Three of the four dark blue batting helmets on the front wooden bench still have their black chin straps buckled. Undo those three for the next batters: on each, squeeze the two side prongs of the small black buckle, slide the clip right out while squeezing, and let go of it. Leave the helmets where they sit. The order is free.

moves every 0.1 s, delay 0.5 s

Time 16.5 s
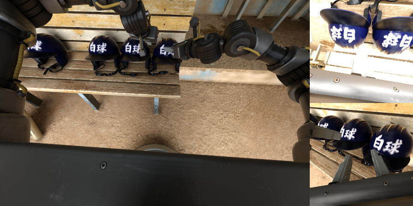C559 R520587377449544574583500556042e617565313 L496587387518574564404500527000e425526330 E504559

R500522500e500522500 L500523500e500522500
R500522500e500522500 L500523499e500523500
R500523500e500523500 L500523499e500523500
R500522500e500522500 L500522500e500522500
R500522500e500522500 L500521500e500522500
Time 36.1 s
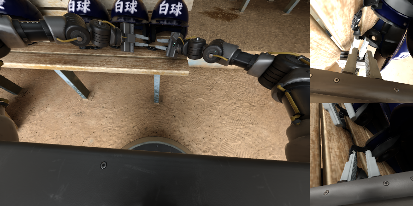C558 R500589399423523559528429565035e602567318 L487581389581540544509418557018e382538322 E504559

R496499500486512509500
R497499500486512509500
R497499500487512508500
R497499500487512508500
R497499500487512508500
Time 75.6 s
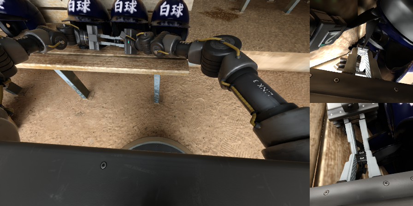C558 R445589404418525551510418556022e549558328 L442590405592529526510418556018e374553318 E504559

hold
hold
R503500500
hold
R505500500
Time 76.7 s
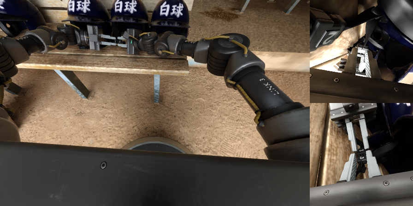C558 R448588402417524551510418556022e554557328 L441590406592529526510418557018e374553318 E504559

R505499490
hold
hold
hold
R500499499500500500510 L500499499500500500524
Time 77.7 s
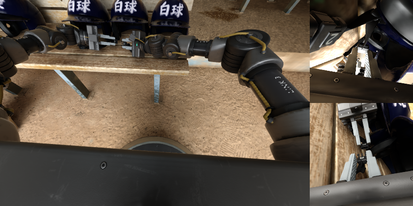C558 R455587395418525551510418556023e565555329 L441590406592530527510418557019e374553318 E504559

R480493488513495495500 L483492486489490495500
R479497496516494495500 L481496493487488494500
R479500502517494494500 L480500497486487494500
R480502505517494494500e476496500 L480500498487487494500
R486503513511496497500e477495499 L480499499487487494500
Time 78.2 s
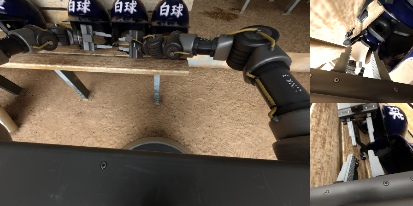C558 R452582386417524551508415552030e568552329 L439585396591529529507420559042e365549310 E504559

R494506520505498499500 L479500499486487494500
R499505516 L479500498486487494500
L479500498487487494500
L479500498487487494500
L479500498486487494500e491496486
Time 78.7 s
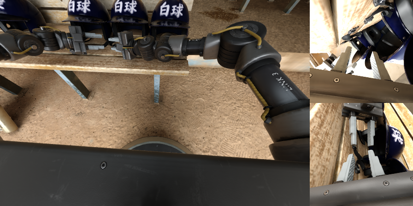C558 R441582387414518548494404526030e556549329 L428583393585528544482438576042e354549298 E504559

L478500498486487494500e492495486
L479500498487487494500
L478501498487487494500
L479500498487487494500
L480501498486487494500
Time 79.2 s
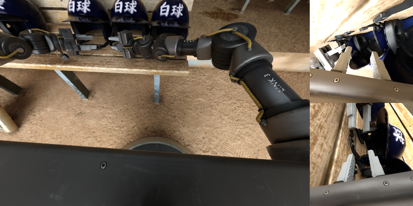C559 R445580388414518548494403525030e557547326 L420580389577532555457461582042e352546288 E504559

L483502500487487495500
L490504508489489495500
L499506516491491496500
L510507523494495498500
L516506523
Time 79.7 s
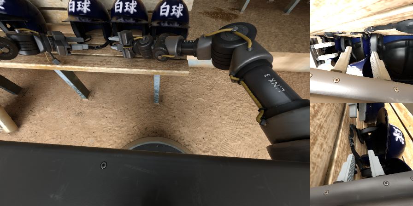C559 R445580388414518548494403525030e557547326 L409581388567538564436487575042e349545281 E504559

L512504516
hold
hold
hold
hold
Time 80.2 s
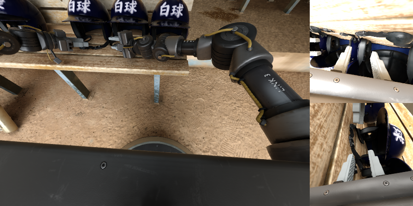C559 R445580388414518548494403525030e557547326 L410583397561544566426500567042e353545288 E504559

L502503502500504500490
L504507504500509500500
L506511506500514500500
L506512507500517500500
L506512507500517500500
L506512506500514500500
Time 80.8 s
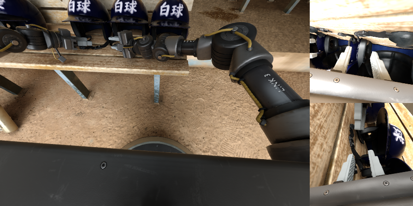C559 R445580388414518548494403525030e557547326 L411584398561544566426500568042e354545291 E504559

L504512504500508500500
L503510502
L502507500
L502503498
hold
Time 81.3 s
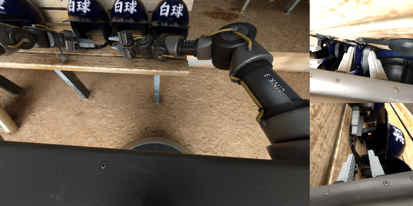C559 R445580388414518548494403525030e557547326 L414589401575544550444500583032e361546300 E504559

L500500499
hold
hold
hold
L500500500500500500468
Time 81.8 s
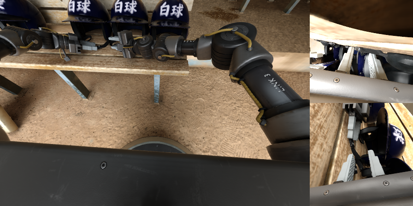C559 R445580388414518548494403525030e557547326 L415594402578544545450500587032e364548304 E504559

hold
hold
hold
hold
hold
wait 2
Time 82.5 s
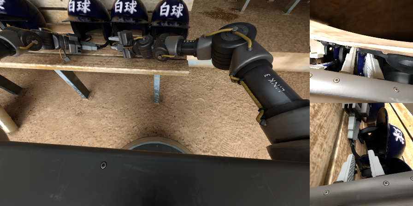C559 R445580388414518548494403525030e557547326 L415594402578544545450500587022e364548304 E504559

R500500500500500500489 L503497500504501502500
L506494500508503504500
L509492499512505506500
L511491499514506507500
L510492499516505507500
L509493500516504507500
L507495500517504506500
L507495500517504505500e496499496
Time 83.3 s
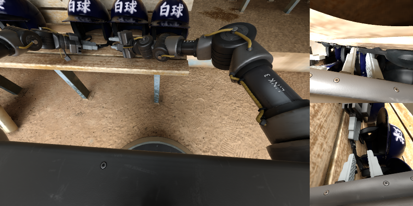C559 R445580388414518548494403525019e557547326 L417592402578543546454489588022e363547303 E504559

L506496500517504505500
L507496499517504506500
L507496499517504506500
L507496499517504505500
L507496499517504505500
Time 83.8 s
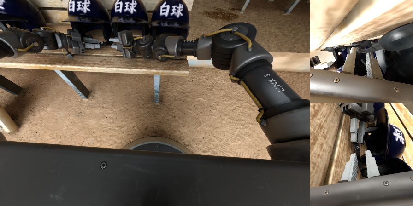C559 R445580388414518548494403525019e557548326 L422589401577538552464459584022e361546301 E504559

L507496499517504505500
L508495499517504505500
L508495498517504505500
L508495498517505505500
R498500502499500499500 L507495498517505505500
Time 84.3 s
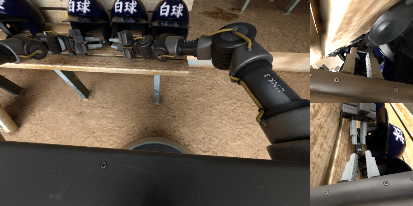C559 R445580388414518548494403525019e557548326 L425587401577530556474434571022e360547299 E504559

R487504514494502498500 L506496499515504504500
R475508526489503497500 L505497499512503503500
R476509525490503498500 L503498499
R486506517 L502498499502501501500
R495503509
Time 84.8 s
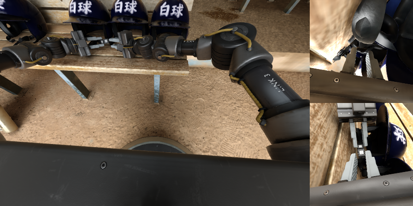C559 R445580388414518548494403525019e557548326 L428585401579520559486414549022e360550299 E504559

hold
R500500500 L500499500500500499500
hold
hold
R499501502500498501500
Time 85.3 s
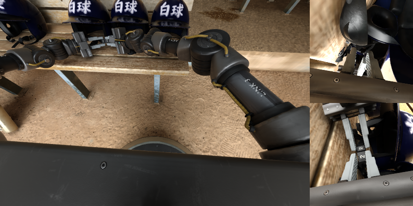C559 R435585400416526548492407537019e538553324 L429587402579516559491407537022e360553300 E504559

R499501504500496501500
R498502505500496502500
R498501504500496502500
hold
hold
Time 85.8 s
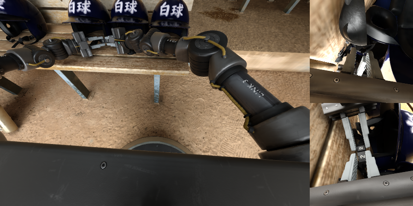C559 R436583399416526548492407537019e539551322 L430584400580515559491407537022e361551299 E504559

hold
hold
hold
R500498498500500500510
R500498496
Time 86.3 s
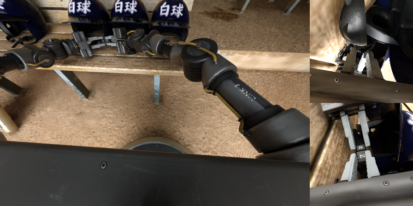C559 R435584400413524543492407537019e534555320 L430584400580515559491407537022e361551299 E504559

R499498497
R498499499
R497499502
R497501503
R497501502
R497501502
hold
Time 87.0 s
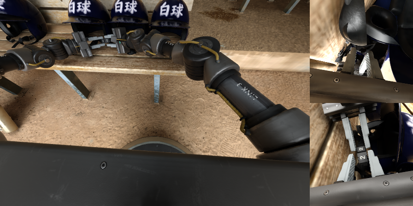C559 R435584400413524543492407536029e535554321 L430584400580515559491407537022e361551299 E504559

hold
hold
hold
hold
R500500501
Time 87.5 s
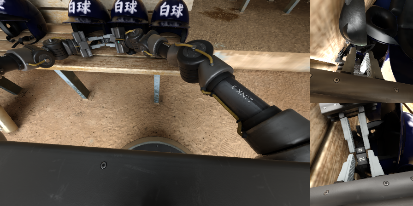C559 R433584401413524543492407537029e531556319 L430584400580515559491407537022e361551299 E504559

hold
hold
R499500500
hold
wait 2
R501500500500500500471
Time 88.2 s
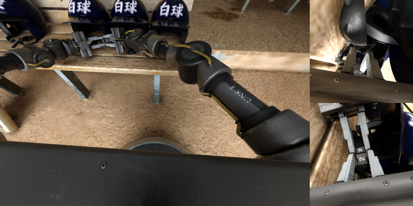C559 R433584401413524543492407536029e530556319 L430584400580515559491407537022e361551299 E504559

hold
hold
hold
hold
hold
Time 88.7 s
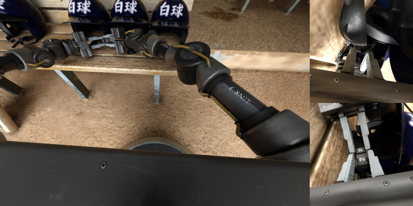C559 R433584401413524543492407537027e529557318 L430584400580515559491407537022e361551299 E504559

R501499500 L498499498
R502499500 L495499498
R503499501 L493499498
R504500502 L491499498
R505500503 L490499498
R507500504 L490499499
hold
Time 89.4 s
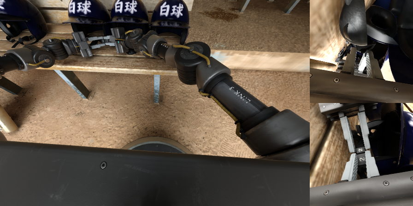C559 R433584401413524543492407537018e529556318 L430584400580515558491407537022e360551299 E504559

hold
R507500505 L494500500
L497500501
R506500504 L498500501
hold
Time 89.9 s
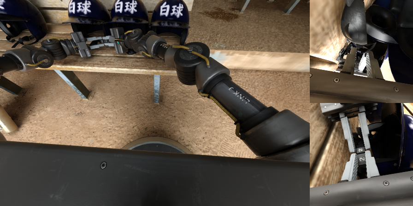C559 R432584400412524541492407537018e529557318 L429584399581515557491408537022e360551299 E504559

hold
R502499502 L500500501
L503500502
R501499501 L503500501
hold
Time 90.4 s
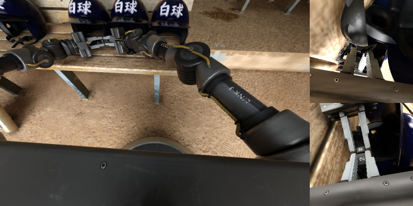C559 R433584401413524542492407537018e529557318 L429584400580515558491407537022e360551299 E504559

hold
hold
hold
hold
hold
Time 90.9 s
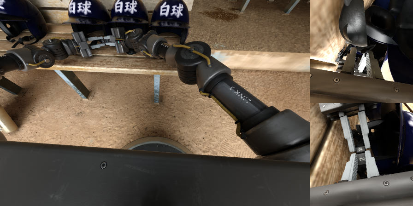C559 R433584401413524543492407537018e530556319 L430584400580515559491407537022e361551299 E504559

hold
hold
R501498499 L497499499
R502498500 L494499498
R503499501 L491499498
